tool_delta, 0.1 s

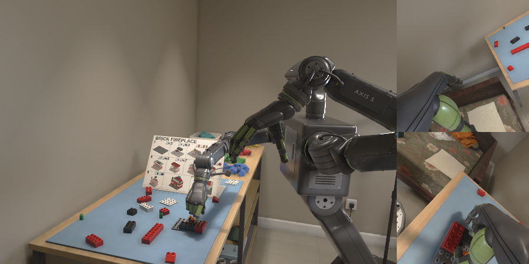R 24 550 1152, 2 100 9, -27 9 -96, 32, tips 15 14 110, 15 79 111, 6 44 74, -10 40 65, -21 39 59. L 147 182 708, 0 100 0, 100 0 -4, 96, tips 15 12 123, 21 -106 124, 4 -106 125, -13 -107 122, -28 -104 102. Base. Camera 1410, 1 18 98, 100 -3 0

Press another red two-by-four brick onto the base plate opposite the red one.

R500499480500500500501t500499499i500501499m499500500r500500500l500499501 L500500500500500500500 B500500500
